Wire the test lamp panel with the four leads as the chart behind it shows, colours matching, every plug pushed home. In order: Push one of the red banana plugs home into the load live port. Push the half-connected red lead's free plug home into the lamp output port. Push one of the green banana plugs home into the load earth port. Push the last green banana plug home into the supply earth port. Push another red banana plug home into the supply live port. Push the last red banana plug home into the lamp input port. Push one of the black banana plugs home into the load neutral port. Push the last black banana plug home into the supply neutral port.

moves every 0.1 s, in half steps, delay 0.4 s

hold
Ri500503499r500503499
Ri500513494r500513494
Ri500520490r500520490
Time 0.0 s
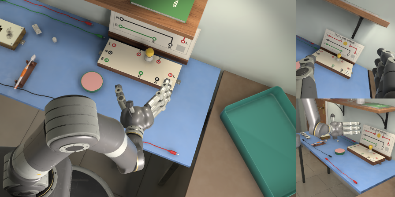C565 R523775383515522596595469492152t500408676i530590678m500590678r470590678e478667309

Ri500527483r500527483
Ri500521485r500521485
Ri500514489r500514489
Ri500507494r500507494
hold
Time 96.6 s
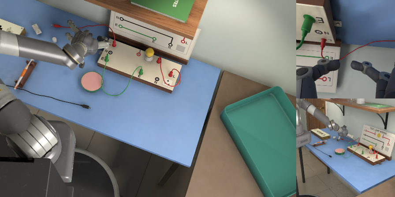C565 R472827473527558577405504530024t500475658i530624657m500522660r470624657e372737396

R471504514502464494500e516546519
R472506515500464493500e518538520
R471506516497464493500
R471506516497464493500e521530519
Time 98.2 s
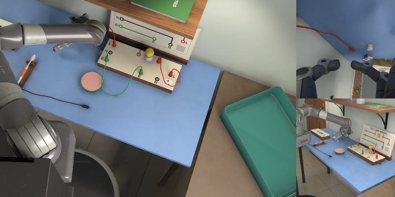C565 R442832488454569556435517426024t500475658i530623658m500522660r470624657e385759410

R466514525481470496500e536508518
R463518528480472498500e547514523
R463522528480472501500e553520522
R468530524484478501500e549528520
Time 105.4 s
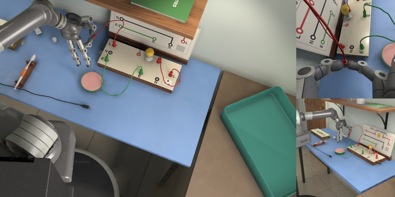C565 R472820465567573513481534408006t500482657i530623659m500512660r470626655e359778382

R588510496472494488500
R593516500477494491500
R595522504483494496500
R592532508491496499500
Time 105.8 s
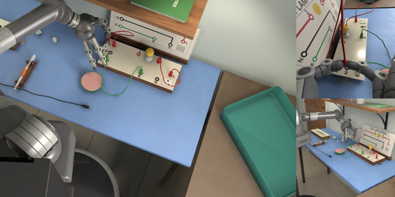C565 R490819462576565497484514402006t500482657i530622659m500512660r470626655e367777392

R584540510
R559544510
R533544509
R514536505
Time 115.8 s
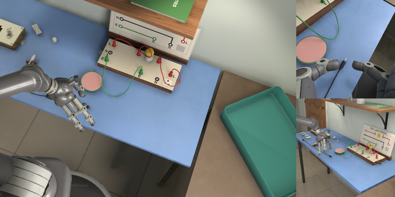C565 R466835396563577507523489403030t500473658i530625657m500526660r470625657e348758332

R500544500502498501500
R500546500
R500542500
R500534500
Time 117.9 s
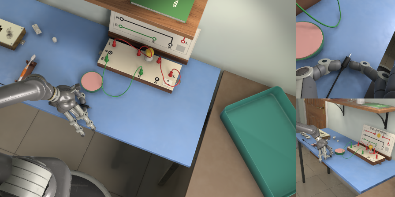C565 R466852397563577509524491403017t500477657i530625657m500517660r470625657e349769333

Rt500500502m500498500
Rt500506499i500498502m500493495r500498502
Rt500511496i500495505m500485489r500495505
Rt500515493i500496504m500480485r500496504
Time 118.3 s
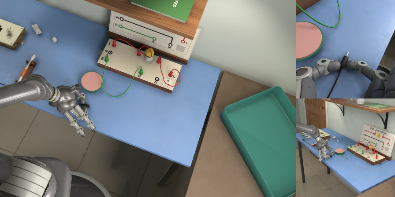C565 R466853397563577509524491403013t500476656i530625657m500512660r470625657e349769333

Rt500513494i500503497r500504496
Ri500505495
Rm500480486
Ri500505495r500505495
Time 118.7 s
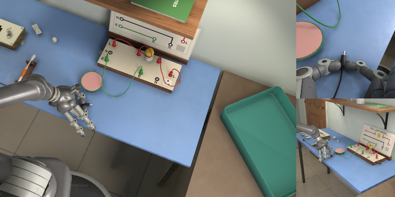C565 R466853397563577509524491403007t500477656i530623659m500508659r470623659e349769333

hold
Rr500505495
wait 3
R511488481
R525470464
R548464453e500474510
R565468446e509480526
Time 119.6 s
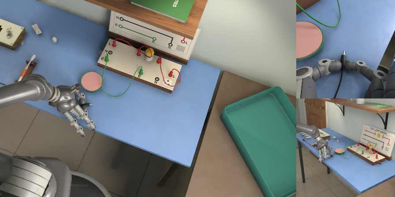C565 R466853397563577508524491403007t500478656i530623659m500508659r470624657e349769333

R577472442500502500500e519486543
R582474443500506503500e529490560
R586476448502512504500
R588478452504516505500
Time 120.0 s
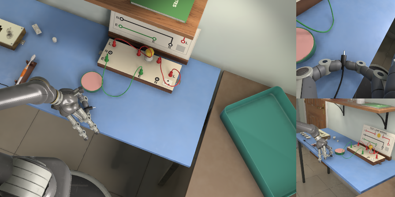C565 R472848390563577508524490403007t500478656i530623659m500508659r470625657e349765334

R587480453504520508500
R586478458506524512500
R584478464508526513500
R581480469508528513500
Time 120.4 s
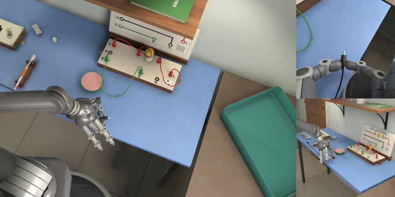C565 R487842378562578506521491403007t500478656i530623659m500508659r470625657e355762347

R576480473511528512500
R571482479512528514500e612462567
R566482483514528515500e613460555
R561482489515528513500
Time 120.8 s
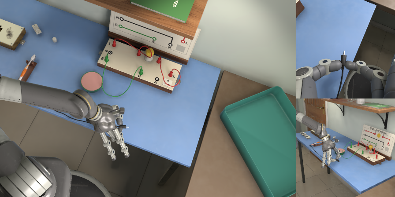C565 R508837367555583500503498400007t500478656i530623659m500508659r470625657e374757369

R556484493517528514500
R551486497517528514500
R548486502518526515500
R543486506520524517500
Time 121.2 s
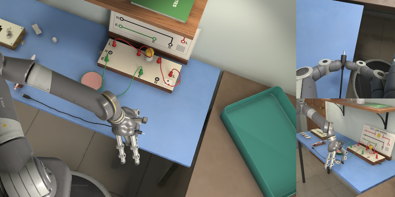C565 R523834363546589497484505401007t500478656i530623659m500508659r470625657e399747384

R539488508520524517500
R535488510521524515500
R531488515523522516500
R528488520522520518500
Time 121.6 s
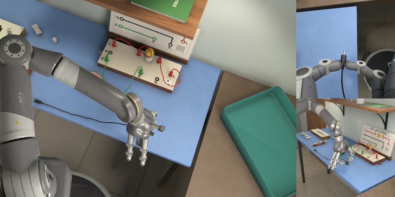C565 R536830361534594501459515410007t500478656i530623659m500509659r470625657e422737389

R524490522523520519500
R520490527525518517500
R516490529525518517500
R513492531525516520500
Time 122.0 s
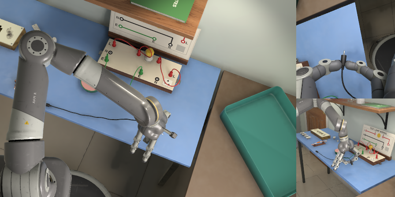C565 R544827364523597511441523423007t500478656i530623659m500509659r470625657e440729389

R509494536527514521500e554484482
R507494539527514521500e549488483
R501494544524514522500
R498494548524512522500
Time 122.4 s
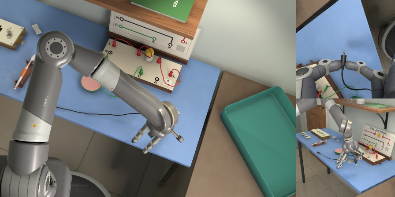C565 R548825370513596526427527437007t500478656i530623659m500509659r470625657e454722385

R495496553525510523500
R490496556526510526500
R485498560524510524500
R481502565524508524500
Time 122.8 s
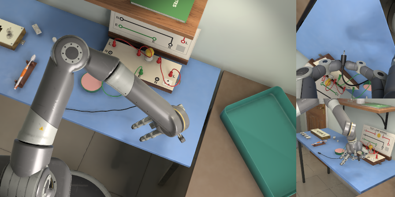C565 R549824379502590543416525452007t500478656i530623659m500509659r470625657e465719381

R474504572522506525500
R469506579520506524500
R462512581516504519500e492524514
R459516579512502514500
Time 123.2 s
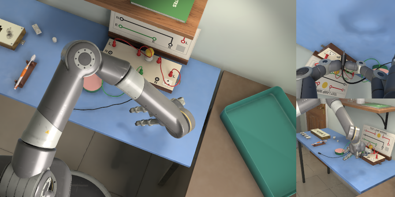C565 R547823392490579560409517463007t500478656i530623659m500509659r470625657e473718377

R467522565
R479528544
R499530533
R514534532
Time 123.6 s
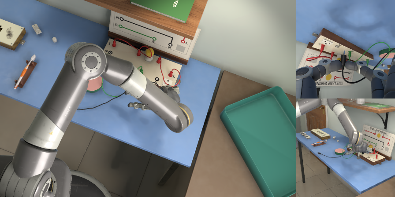C565 R540824410480567571405506469007t500478656i530623659m500509659r470625657e475721378

R525528537
R527520541
R525510537
R521506529
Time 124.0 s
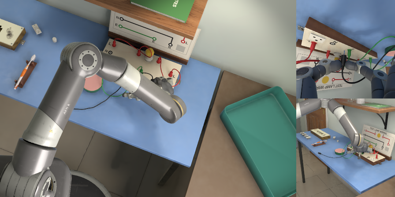C565 R536830421479565573405504469007t500478656i530623659m500509659r470625657e472727382

R511502515
hold
R500498500
Re495506504
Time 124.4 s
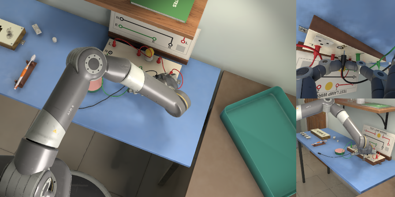C565 R542835430478564573405504469007t500478656i530623659m500509659r470625657e475734382

hold
hold
R500506500503502502500
R500512500506502502500
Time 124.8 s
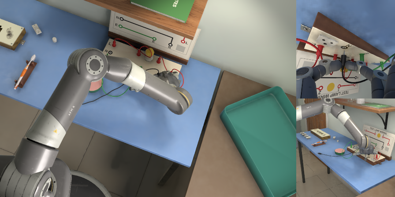C565 R543835432479565573405504469007t500478656i530623659m500509659r470625657e476736382

R500512500
R501508498
R500506500
R500508500
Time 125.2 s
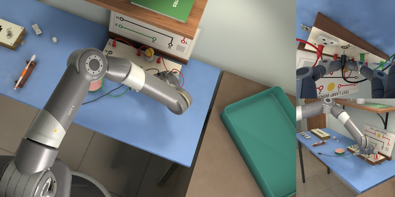C565 R543835432479564574405504470007t500478656i530623659m500509659r470625657e476737383

hold
hold
hold
R500506500
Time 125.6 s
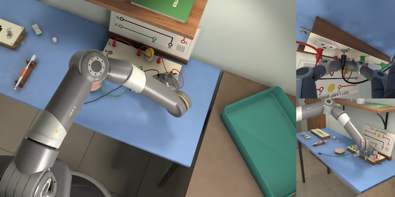C565 R543837432479562575405504470007t500478656i530623659m500509659r470625657e477738383

R500508500
R500510500
hold
R500506500
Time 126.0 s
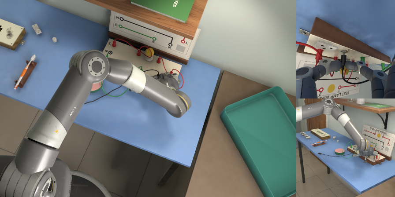C565 R543838432479562575405504470007t500478656i530623659m500509659r470625657e477739383

hold
hold
R500502500t500503502i500503497m500510501r500501499
R500500500t500504502m500511501
